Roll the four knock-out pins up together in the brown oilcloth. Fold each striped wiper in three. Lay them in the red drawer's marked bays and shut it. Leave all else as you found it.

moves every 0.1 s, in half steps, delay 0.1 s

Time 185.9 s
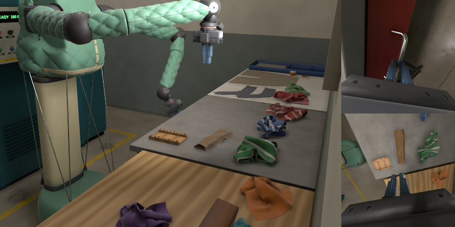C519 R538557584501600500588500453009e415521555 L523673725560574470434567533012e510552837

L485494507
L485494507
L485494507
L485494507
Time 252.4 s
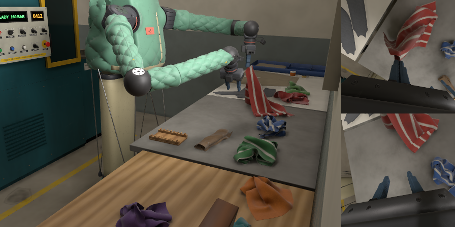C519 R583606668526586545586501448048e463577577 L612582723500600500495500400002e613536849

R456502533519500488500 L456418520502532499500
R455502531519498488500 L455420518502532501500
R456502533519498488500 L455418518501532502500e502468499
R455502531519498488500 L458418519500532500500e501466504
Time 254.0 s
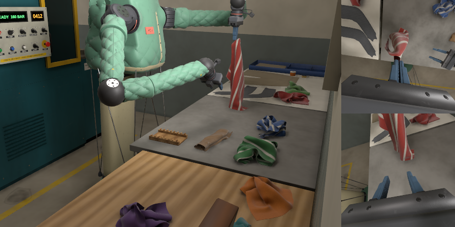C519 R565608682539564566586500450048e439588578 L594548731500600501449501414002e612521852

hold
hold
L498498499
R498498501
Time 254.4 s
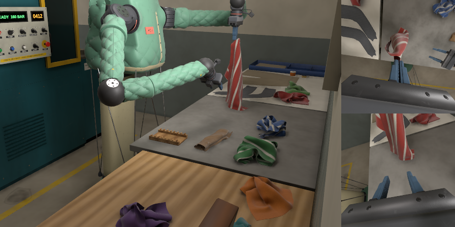C519 R565608682539564566586500450048e439588578 L594548732500600501449501414002e612521852

hold
hold
hold
hold
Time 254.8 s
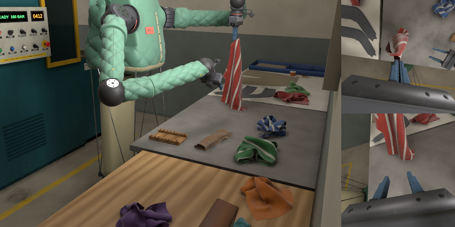C519 R565608682539564566586500450048e439588578 L594548731500600501449501414002e612522852

hold
hold
hold
hold
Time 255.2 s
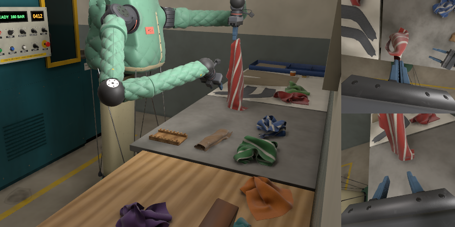C519 R565608682539564566586500450048e439588578 L594548732500600501449501414002e612522852

hold
hold
hold
hold
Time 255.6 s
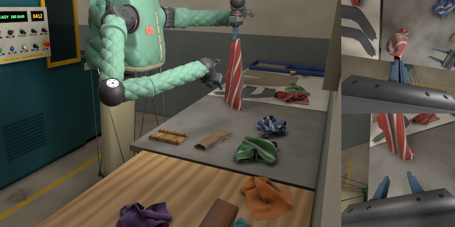C519 R565608682539564566586500450048e439588578 L594548732500600501449501414002e612522852

hold
hold
hold
hold
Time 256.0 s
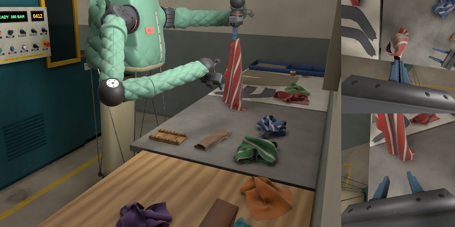C519 R565608682539564566586500450048e439588578 L594548732500600501449501414002e612522852

hold
hold
hold
hold
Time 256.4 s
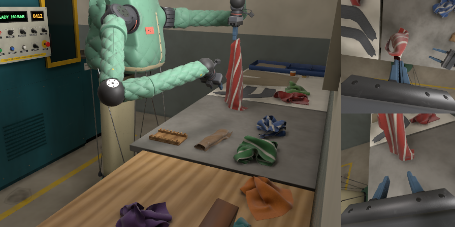C519 R565608682539564566586500450048e439588578 L594548732500600501449501414002e612522852

hold
hold
hold
hold
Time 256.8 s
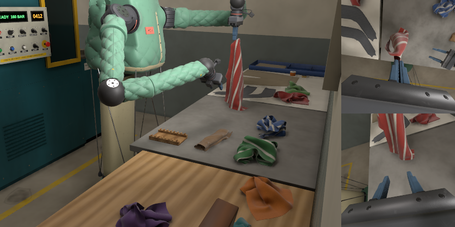C519 R565608682539564566586500450048e439588578 L594548732500600501449501414002e612522852

hold
hold
hold
hold
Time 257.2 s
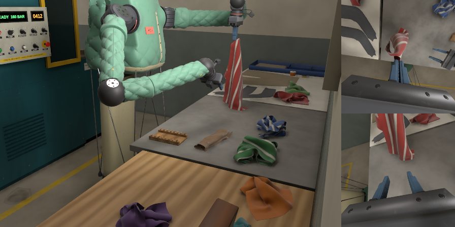C519 R565608682539564566586500450048e439588578 L594548732500600501449501414002e612522852

hold
hold
hold
hold
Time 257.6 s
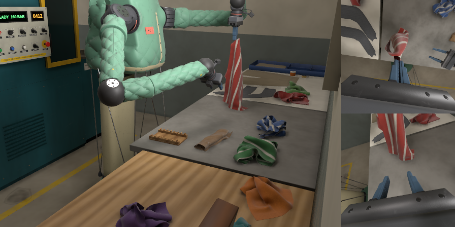C519 R565608682539564566586500450048e439588578 L594548732500600501449501414002e612522852

hold
hold
hold
hold
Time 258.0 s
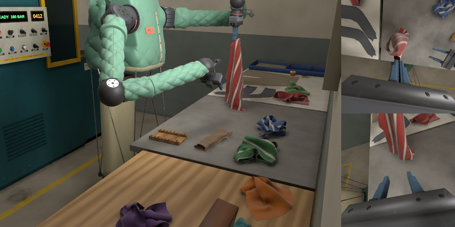C519 R565608682539564566586500450048e439588578 L594548732500600501449501414002e612522852

hold
hold
hold
hold
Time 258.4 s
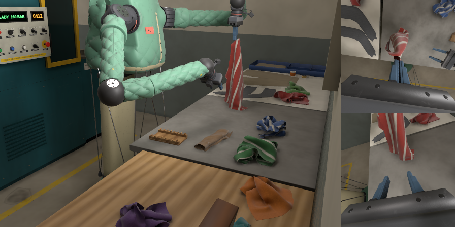C519 R565608682539564566586500450048e439588578 L594548732500600501449501414002e612522852

hold
hold
hold
hold
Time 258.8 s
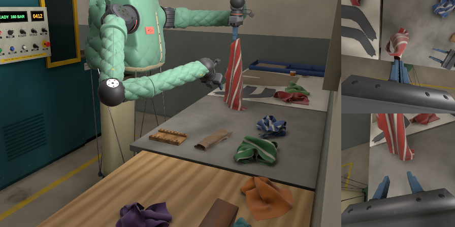C519 R565608682539564566586500450048e439588578 L594548732500600501449501414002e612522852

hold
hold
R502492501 L496488499500508500500
R508488500502500499500 L496478499500514500500
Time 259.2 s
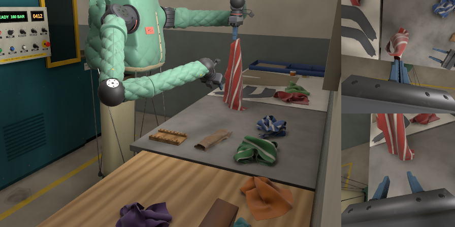C519 R565608682539564566586500450048e439588578 L593548731500600501448500415002e612521852

R515484500504500499500 L498468499500520500500
R518480499505500496500 L498462499499526498500
R518478499 L495458497499530498500
R518476499503500497500 L495458497500530500500e504474486
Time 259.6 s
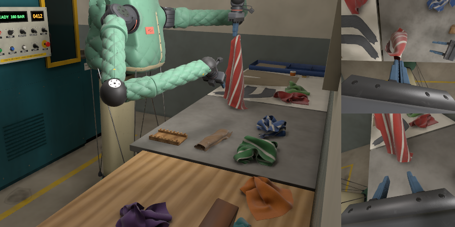C519 R569605682539562568586500450048e441588578 L594542731501600500436501423002e613520851

R519476500503500497500 L495458497500530500500e503468489
R519478500506500498500 L496458499500528500500e501464489
R519478500506500498500 L495460497500530500500e500460494
R516480499503500497503 L495466497500528500500e501472491
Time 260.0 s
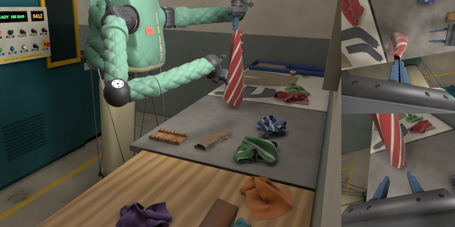C519 R573601682540560570586500450048e444588578 L593534731500600500421501438002e613513850

R515482500503500497500 L495472497500528500500e505492488
R513484500 L497480497500530500500e506502486
R509488501 L498486499500530500500e503498491
R507488502 L498490501500528500500e500488494
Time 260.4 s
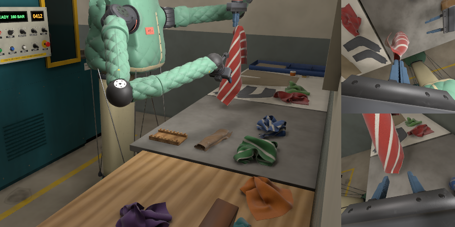C519 R577598682541558571587500450051e448589579 L593529730500600500409500459002e613508849

R505488503 L496490501500528500500e498478499
R504488501 L496492499499530498500e499486498
R504490501 L495492497499530498500e503496495
R504490501 L495494497500530500500e506510492
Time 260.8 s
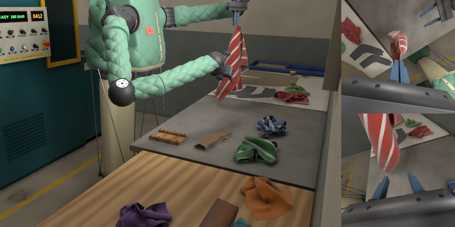C519 R578596682541558571587500450051e450588579 L593528730501600500402501479002e612505850

R504492501 L498496499500528500500
R504492501 L498496499500528500500
R505490503 L496494499500528500500
R503488503 L496494499500530500500
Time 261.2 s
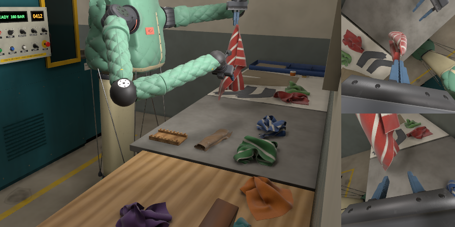C519 R580594682541558571586500450051e451588579 L593528730500600500400500499002e613506849

R503488503 L496496499500530500500
R504490501 L496496499500530500500
R504490501 L496496499500528500500
R504490501 L498496499500530500500e503502491
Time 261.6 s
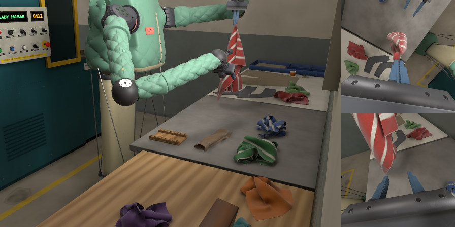C519 R581593682541558571586500450051e453588579 L593527730500600500402500518002e613507849

R503490503 L498496499500530500500
R503490503 L496494499499528498500
R503490503 L493496498499528498500
R502490501 L495496497500528500500e502496493
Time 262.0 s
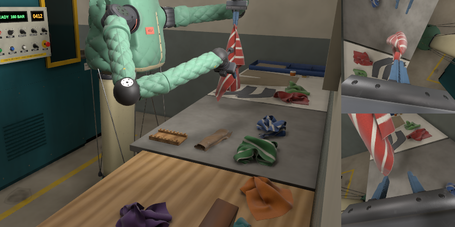C519 R582591683541558571587500450051e455587580 L592527730501600499408501540002e613507848

R502492499 L498496499500522500500e498484501
R500494500 L498494499500516500500e498482501
L496496499
hold
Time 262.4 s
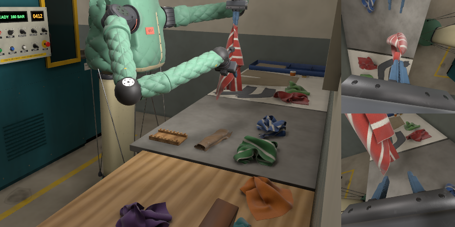C519 R583590683541558571587500450051e456587580 L592527729500600500414500551002e612504849

hold
hold
hold
hold
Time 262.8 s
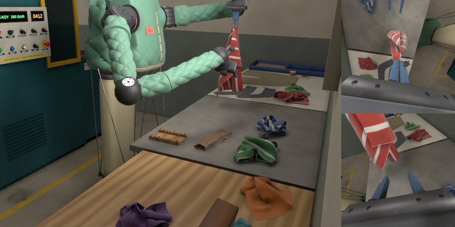C519 R583590683541558571587500450051e456587580 L593527729500600500414500551002e612504849

hold
hold
hold
hold
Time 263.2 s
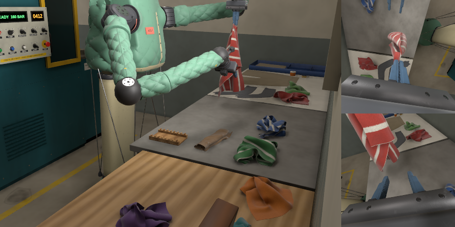C519 R583590683541558571587500450051e456587580 L592527729500600500414500551002e612504849

hold
hold
hold
hold
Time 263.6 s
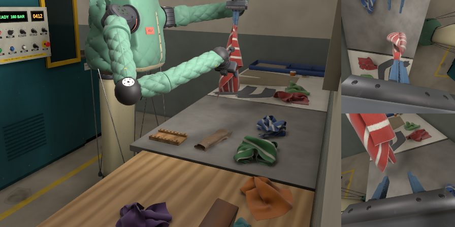C519 R583590683541558571587500450051e456587580 L592527729500600500414500551002e612504849

hold
hold
hold
hold
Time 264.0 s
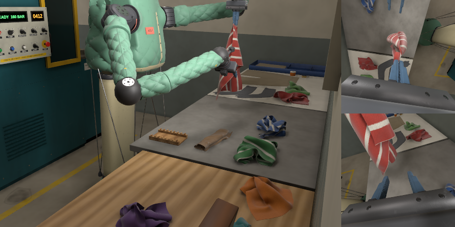C519 R583590683541558571587500450051e456587580 L592527729500600500414500551002e612504849

hold
hold
hold
hold
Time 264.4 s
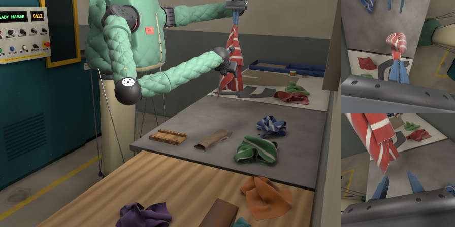C519 R583590683541558571587500450051e456587580 L592527729500600500414500551002e612504849

hold
hold
hold
hold
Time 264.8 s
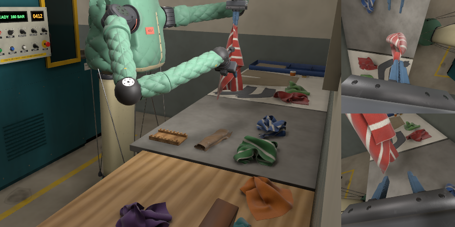C519 R583590683541558571587500450051e456587580 L592527729500600500414500551002e612504849

hold
hold
hold
hold
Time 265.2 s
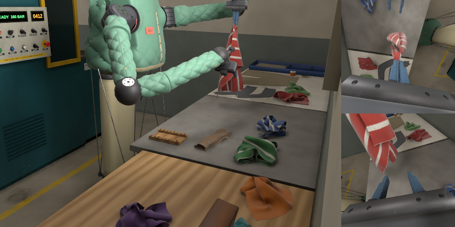C519 R583590683541558571587500450051e456587580 L592527729500600500414500551002e612504849

hold
hold
hold
hold
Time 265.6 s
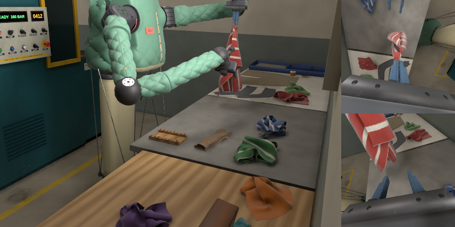C519 R583590683541558571587500450051e456587580 L592527729500600500414500551002e612504849

hold
hold
hold
hold
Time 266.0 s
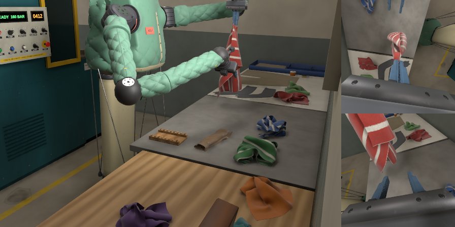C519 R583590683541558571587500450051e456587580 L592527729500600500414500551002e612504849

hold
hold
hold
hold
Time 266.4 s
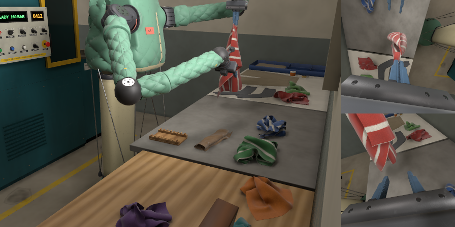C519 R583590683541558571587500450051e456587580 L592527729500600500414500551002e612504849

hold
hold
hold
hold
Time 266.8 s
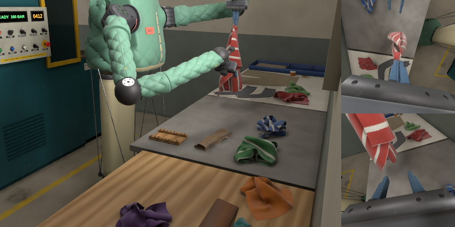C519 R583590683541558571587500450051e456587580 L592527729500600500414500551002e612504849

hold
hold
hold
hold
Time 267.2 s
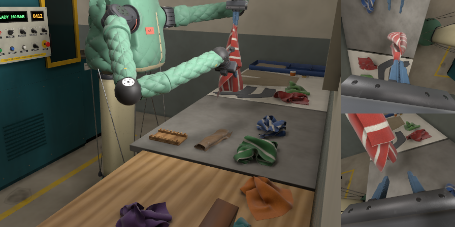C519 R583590683541558571587500450051e456587580 L592527729500600500414500551002e612504849

hold
hold
hold
hold
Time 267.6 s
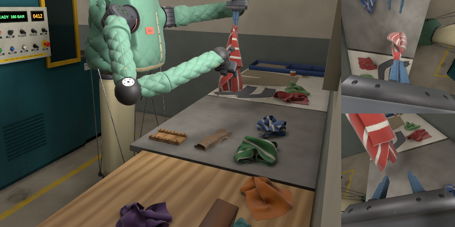C519 R583590683541558571587500450051e456587580 L592527729500600500414500551002e612504849

hold
hold
hold
hold
